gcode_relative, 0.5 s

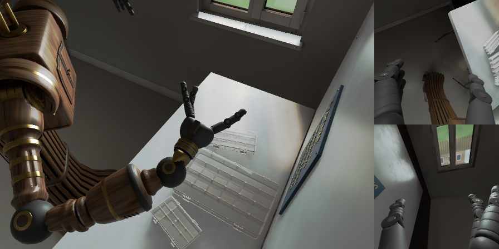R 618 -401 447, 70 66 26, -70 71 10, 126, tips 0 -76 145, 23 103 129, 0 74 147, -23 103 129. L 423 378 385, 30 -16 -94, 23 -94 24, 126, tips 0 76 145, 23 -74 147, 0 -74 147, -23 -74 147. Camera 413 -896 945, 16 65 -75, 97 -23 0

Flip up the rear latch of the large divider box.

T1 G91 G1 X37.6 Y-38.1 Z-21.5 A17.8 B18.9 C-11.9 S126.1
